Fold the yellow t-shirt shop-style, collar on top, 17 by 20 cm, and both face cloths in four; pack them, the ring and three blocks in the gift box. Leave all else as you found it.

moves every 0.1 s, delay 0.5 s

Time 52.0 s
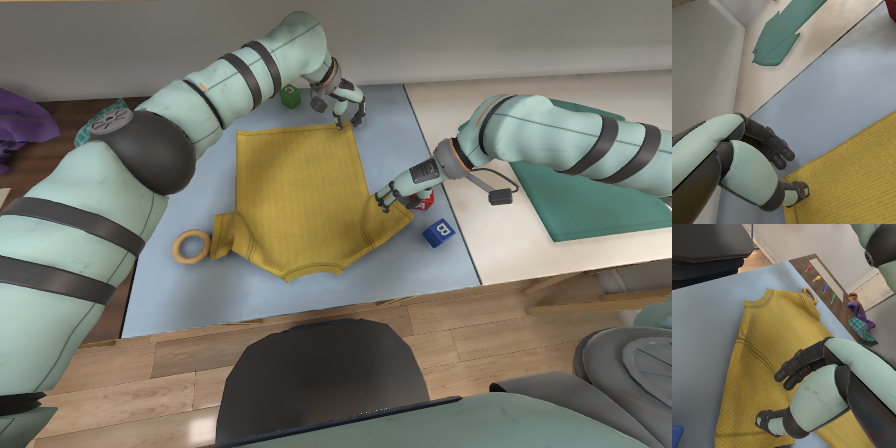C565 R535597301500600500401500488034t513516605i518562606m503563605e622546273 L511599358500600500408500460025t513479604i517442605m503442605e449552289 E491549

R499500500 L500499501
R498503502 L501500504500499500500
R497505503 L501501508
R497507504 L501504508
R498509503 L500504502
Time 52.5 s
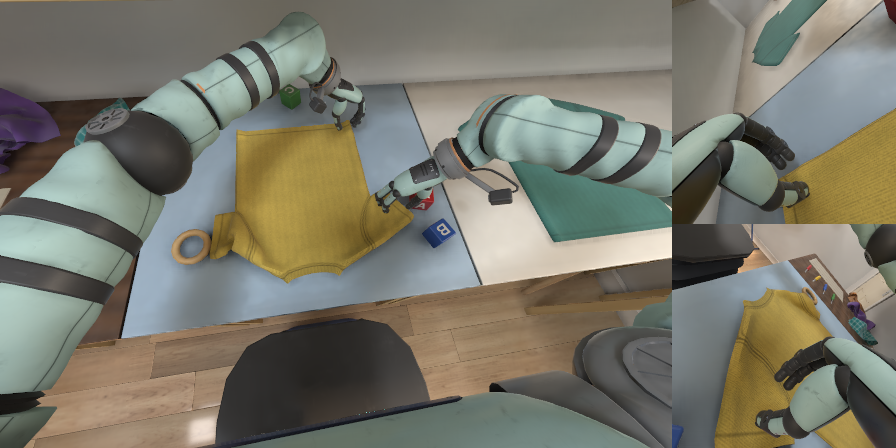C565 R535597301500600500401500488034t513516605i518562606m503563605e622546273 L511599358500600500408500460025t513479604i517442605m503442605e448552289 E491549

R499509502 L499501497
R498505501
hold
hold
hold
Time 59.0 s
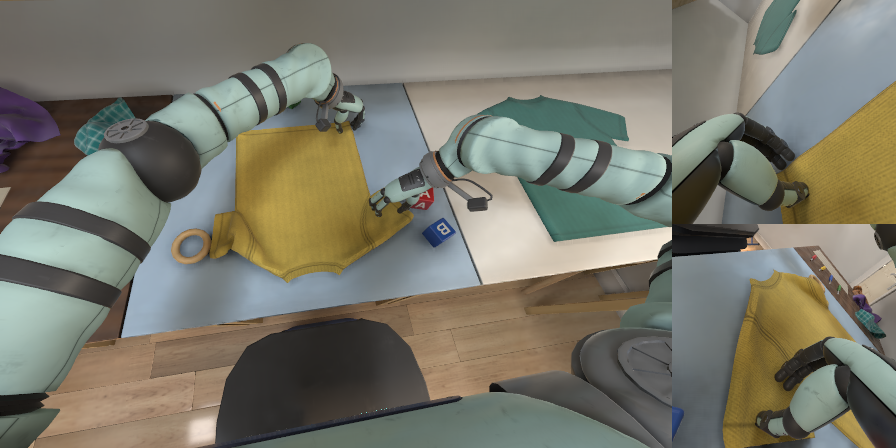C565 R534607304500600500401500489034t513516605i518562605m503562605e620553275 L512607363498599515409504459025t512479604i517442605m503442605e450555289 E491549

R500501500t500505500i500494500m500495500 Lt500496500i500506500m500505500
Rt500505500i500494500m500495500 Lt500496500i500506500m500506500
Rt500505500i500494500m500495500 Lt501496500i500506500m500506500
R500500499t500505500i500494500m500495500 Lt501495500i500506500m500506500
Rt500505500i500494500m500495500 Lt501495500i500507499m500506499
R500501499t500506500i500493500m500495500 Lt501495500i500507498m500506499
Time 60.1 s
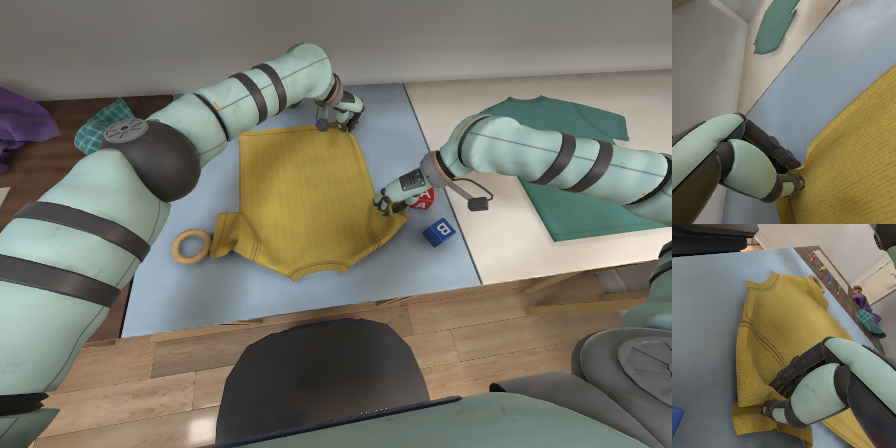C565 R534606304500600500401500489007t513528605i518547606m503548605e620553275 L512607363498599515409504459001t512471605i518457606m503457605e450554289 E491549

Rt501510497i499493498m500497499
Rt502521492i498486494m501494496
R500500500t504531486i497481490m501492494 Li497519490
Rt504533484i497479489m501491494
R499501499
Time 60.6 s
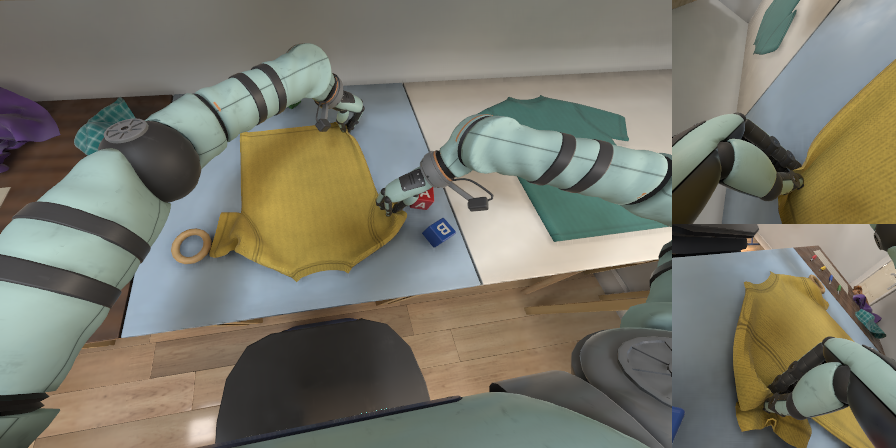C565 R534606304500600500401500489000t512531606i518543606m503543606e620553275 L512607363498599515409504459000t512469605i518459605m504458606e450555289 E491549

hold
hold
hold
hold
hold
hold
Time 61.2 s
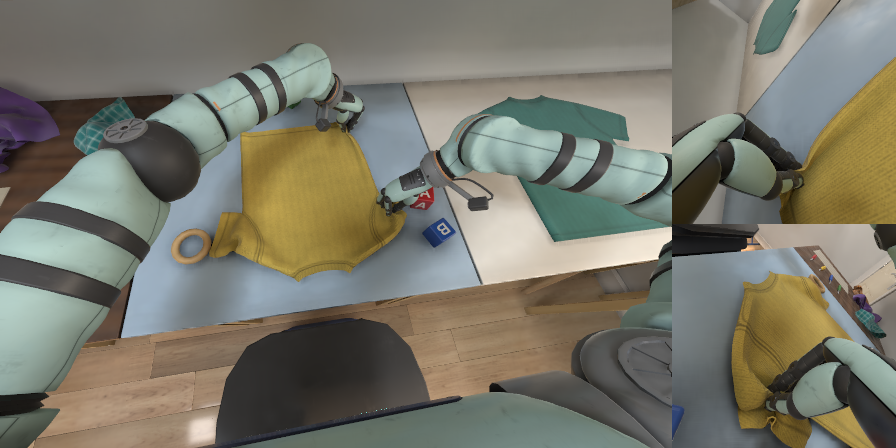C565 R534606304500600500401500489000t512533605i518543606m502540604e620553275 L512607363498599515409504459000t512469605i518459605m504458606e450555289 E491549

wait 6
R499498499500500499500 L499499498
R498495499 L498497498501500499500
R496490498501500498500 L497495498
R495485498501500497500 L496493497500501498500
R493484497501500497500 L496491496500501497500
R492484497501499496500 L495491497501501497500
R491485497500499496500 L496491497501501498500
R490487497500500497500 L495492497500501498500
R490488497501500496500 L494493497500501497500
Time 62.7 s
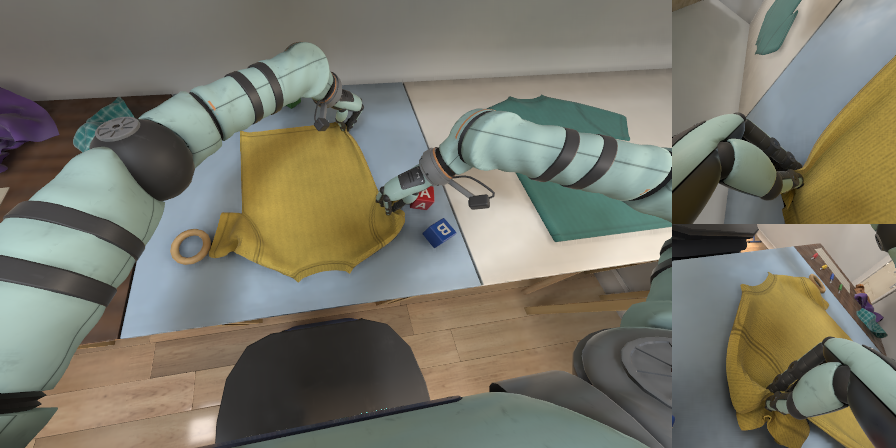C566 R533603303504600501401504489000t512533605i518543606m502540604e619551276 L511605362499599516409506459000t512469605i518459605m504458606e447554289 E491549

R490489497501500496500 L494494497501502497500
R487490497501499496500 L493495497501502497500
R486491497501499495500 L493495497501502497500
R484491496500500495500 L492495497501502497500
R483492496500500495500 L492495497501503497500
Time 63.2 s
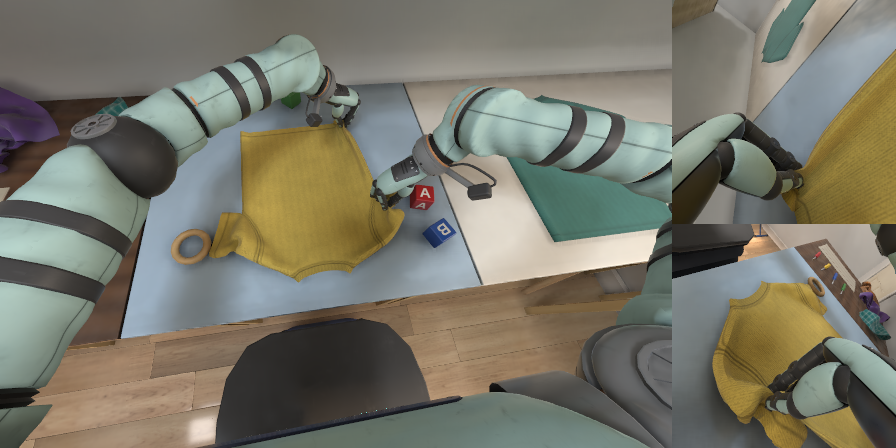C566 R529596302511599502401511488000t512533605i518543606m502540604e615548282 L509602362504599517408511461000t512469605i518459605m504459606e441554289 E491549

R483494496501499495500 L491496497500502497500
R484495496501499495500 L491497496500502497500
R484496495501499495500 L492497496501502497500
R484498495501500494500 L492498497501502497500
R484501496501500494500 L492499497501502496500
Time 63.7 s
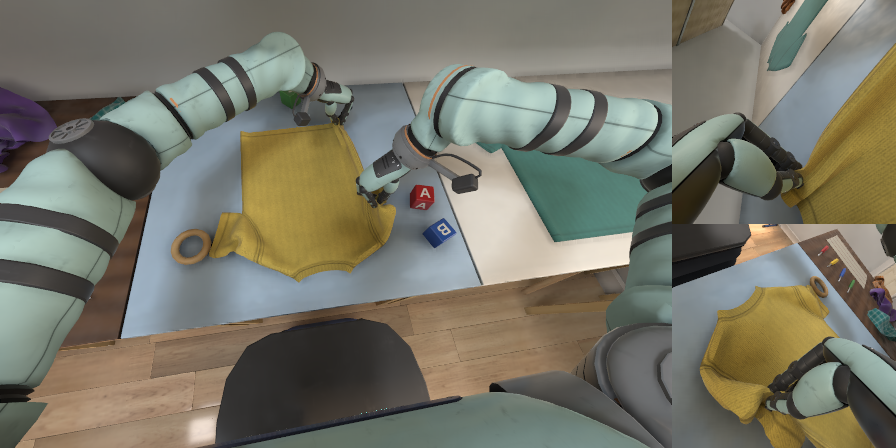C566 R521592301520598503403520488000t512533605i518543606m502540604e606546290 L506600361510598518408516465000t512469605i518459605m504459606e436555288 E491549

R483503496501499494500 L492500497501502496500
R483504495501499494500 L492501497501502497500
R484505495501500494500 L492501497501502497500
R486506496501499494500 L493502497501502496500
R486506496501499494500 L493502497501502496500
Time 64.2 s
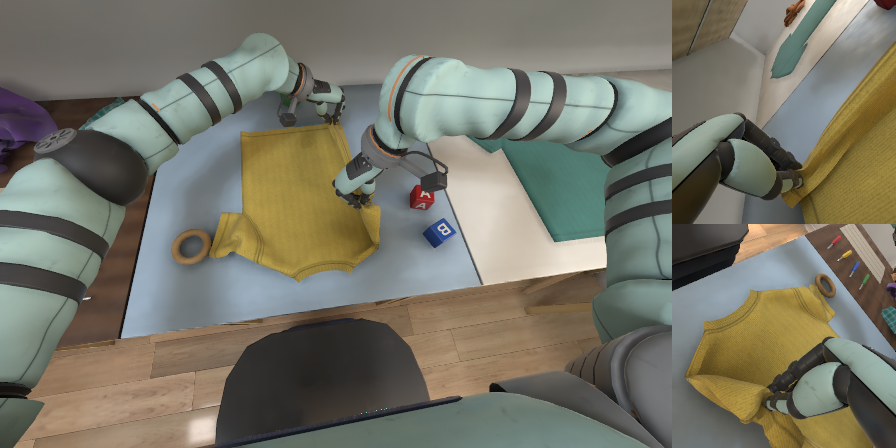C566 R513591299530595505406530487000t512533605i518543606m502540604e594544298 L502599360517597519408522469000t512469605i518459605m504459606e431558287 E491549

R488508496501500494500 L494503497501502497500
R489509497501500494500 L495502497501502497500
R491510497501500494500 L495503497501502497500
R492510497501500494500 L496503498501501497500
R494508498501500495500 L497503498501501497500
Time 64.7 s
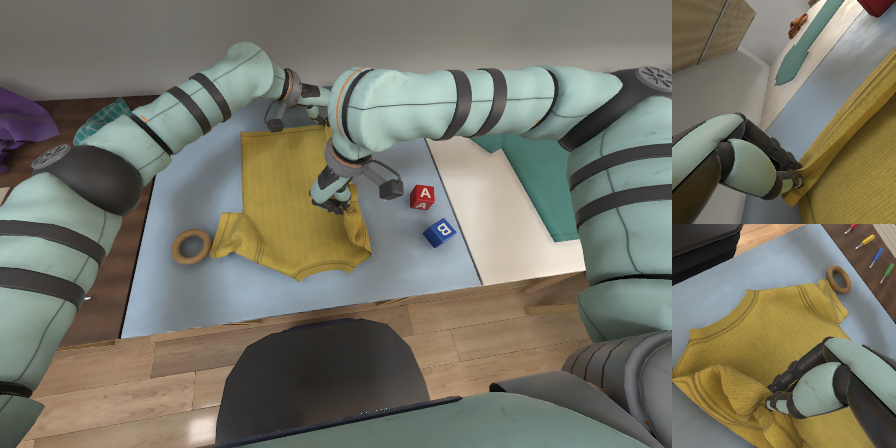C566 R505595297541591507410542486000t512533605i518543606m502540604e580543304 L498601359524595520408529473000t512469605i518459605m504459606e427563285 E491549

R496505498501500497500 L498501498
hold
R500500499 L500499498
hold
hold
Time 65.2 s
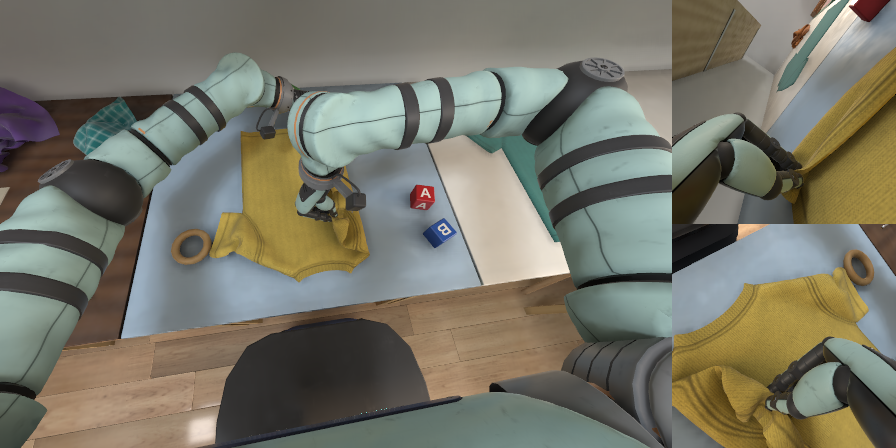C566 R501600296551585508416552487000t512533605i518543606m502540604e570544306 L496603359530593521409535476000t512469605i518459605m504459606e425567283 E491549

R500498499
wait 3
L501498498
L502498499
hold
hold
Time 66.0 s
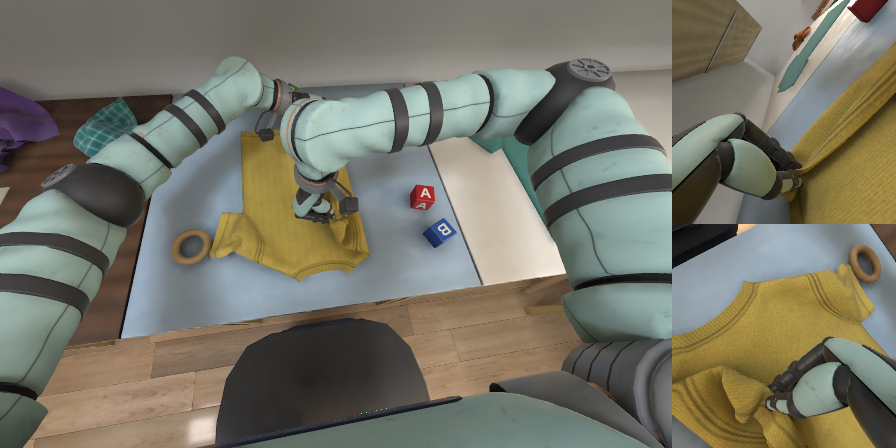C566 R501601296552585508416553487000t512533605i518543606m502540604e569544306 L496603359530593521409535477000t512469605i518459605m504459606e425567283 E491549

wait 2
R499499499 L499498498
R498500499
R497500498 L498499498
R496501498 L498499498
R495501498 L497499498
R495501498 L497499498
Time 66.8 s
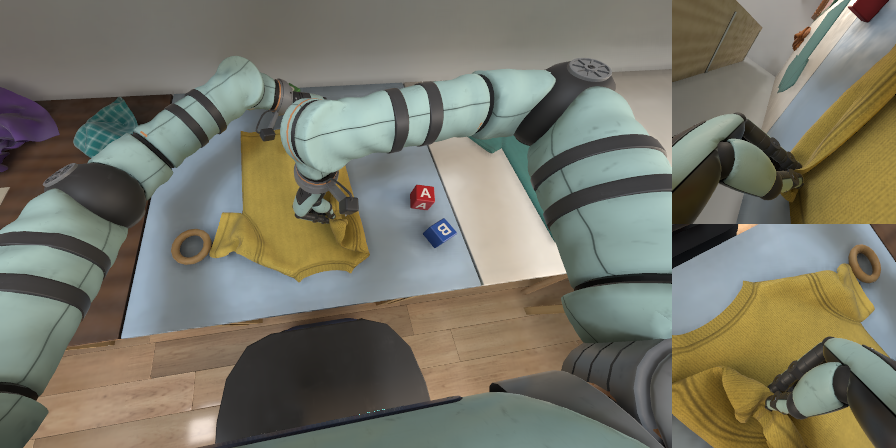C566 R500601296552585508416553487000t512533605i518543606m502540604e568544306 L496603359530593521409535477000t512469605i518459605m504459606e425567283 E491549

R496501498 L498498497
R496501498 L498498497
R497500499 L498499498
R498500499
hold
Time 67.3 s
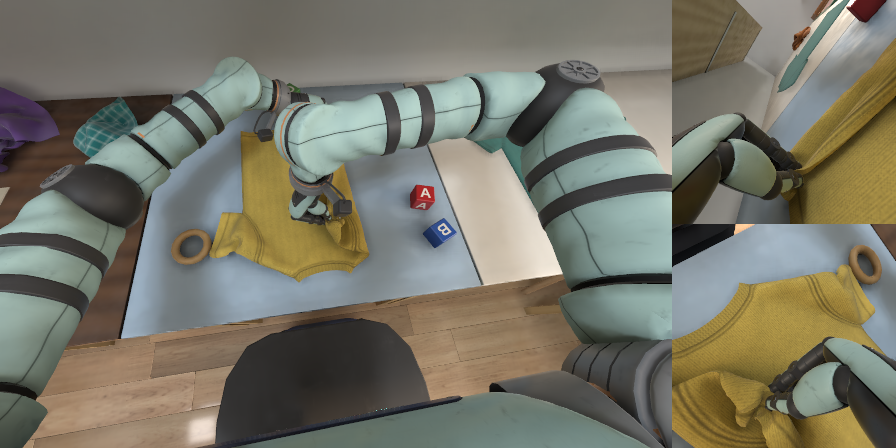C566 R498603296552585508416553487000t512533605i518543606m502540604e566545307 L495604359530593521409535477000t512469605i518459605m504459606e425568283 E491549

hold
hold
hold
hold
hold
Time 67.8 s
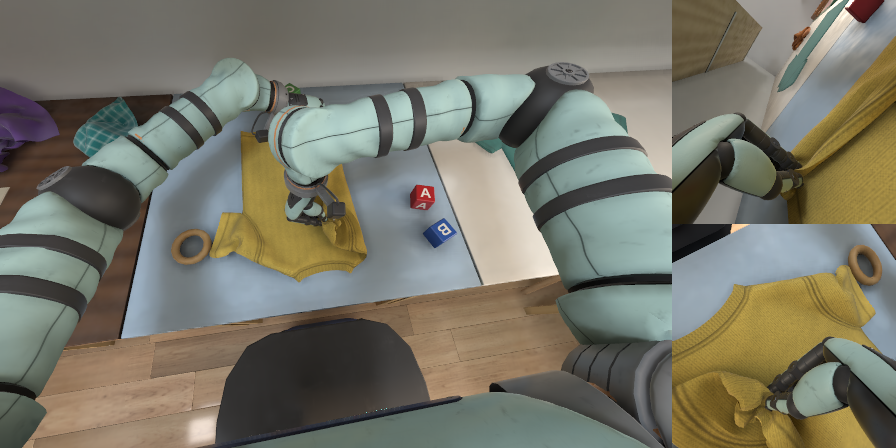C566 R497603296552585508416553487000t512533605i518543606m502540604e564546307 L494604359530593521409535477000t512469605i518459605m504459606e424568283 E491549

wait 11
R500498499t504528486i497480490m502494497 Lt504472487i497517491m500509495
Rt502513494i499495498m502503500 Lt502484493i499505497m500501497
R500497499t501491499i500514501m500517501 L499497498t501502499i500491500m500491499
R500496499t501480499i500523500m500524501 Lt500511500i500484500m501487500
R500496499t501477500i499521499m501522500 L499497498t500513501i499484501m501487500
R500496499t500483500i499515498m501513500 Lt500511501i499487500m500489501
R500496499t500493500i499505499m501505500 L498497499t500505500i500495500m500494500
R500497499t500499500m500501500 Lt500501500
R499497498 L498497498
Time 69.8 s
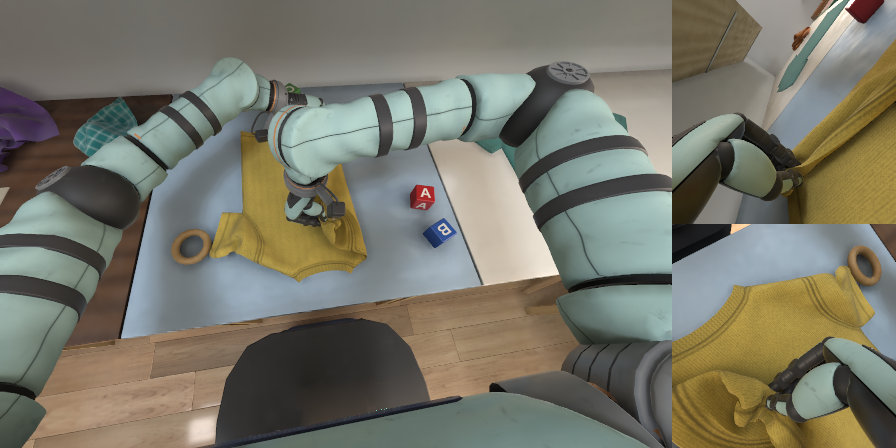C566 R497603296552585508416553487012t513528604i518552607m502553605e565545307 L494604358530593521409535477004t513470604i518453605m503452605e423568283 E491549

R499496498 L498497498i500501500
R499496499 L497497498
L497497498
R499497499 L498497498
R499497499 L498497498
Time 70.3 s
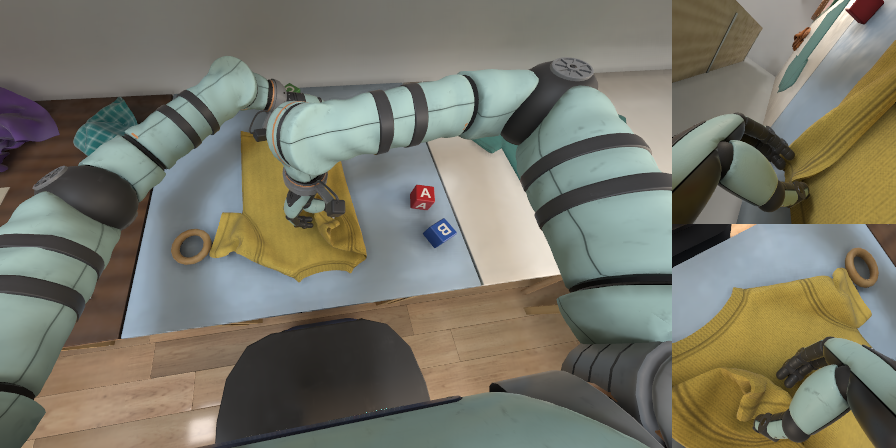C566 R496602295552585508416553487041t513513604i517566605m503566605e564544307 L493603358531593521409535477026t513480605i518441605m503442605e423568282 E491549

R499497499
L499498498
hold
hold
hold
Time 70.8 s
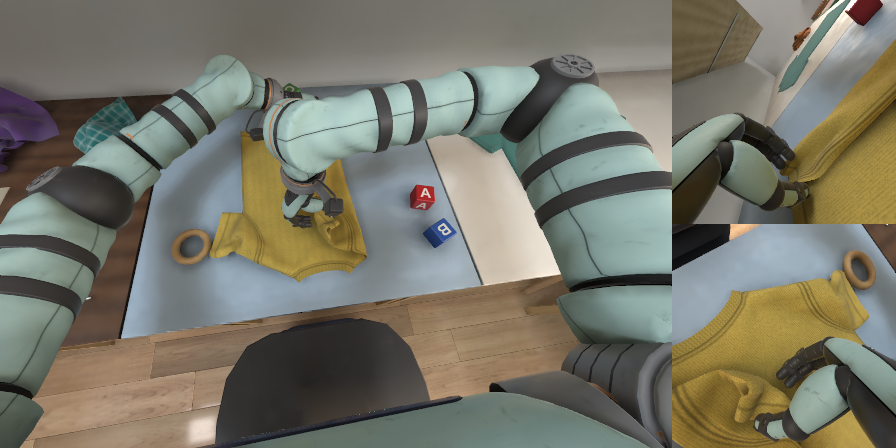C566 R496601295552585508416553487040t513513604i517566605m503566605e564544307 L492603358531593521409535477025t513480605i518442605m503442605e421567282 E491549

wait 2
R502497499500500501500 L499498499
R504496499500500504500 L498498498
R507495499499500507500 L498498498
R509495499498500508500 L497498498e501497500
R510495499498500510500 L496497498
R509496499498500511500 L496496498
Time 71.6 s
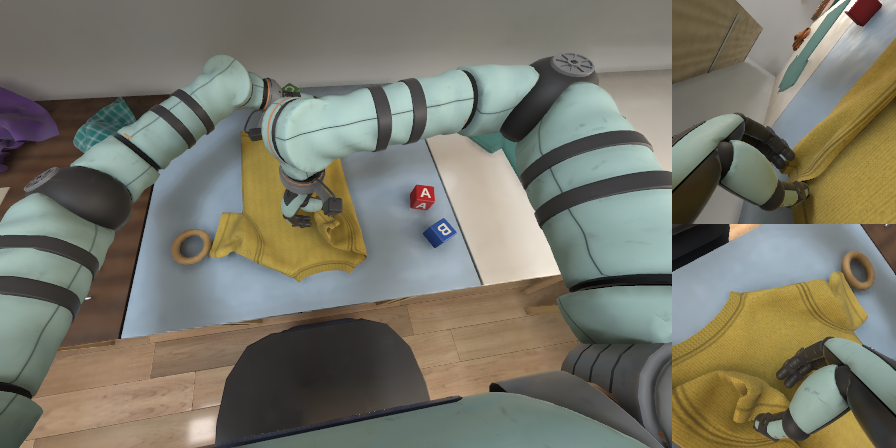C566 R496600295552585508416553487040t513513604i517566605m503566605e564543307 L492603358531593521409535477025t513480605i518442605m503442605e421567282 E491549

R509497499499500511500 L496498497
R508497499499500510500 L495497498
R507498498498500510500 L495497498
R506498498498500511500 L495497497
R506499499498500511500e522518488 L495496497
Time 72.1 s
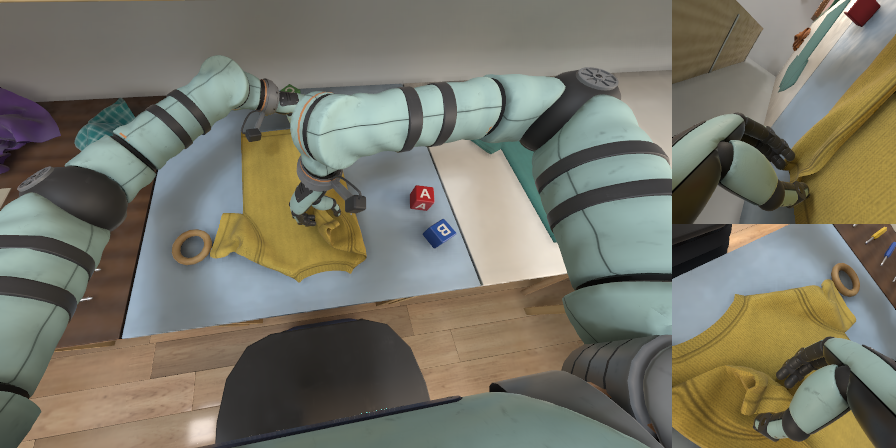C565 R499599296539592506409539486040t513513604i517566605m503566605e577548305 L490603358531593521409535477025t513480605i518442605m503442605e419567282 E491549

R505500499498500511500 L495495497499499501500
R504502498498500511500 L495495498499497503500
R503503498499500511500 L495494498499497503500
R503504498499500511500 L495493497499498503500
R503505498498500511500 L494493497498498503500
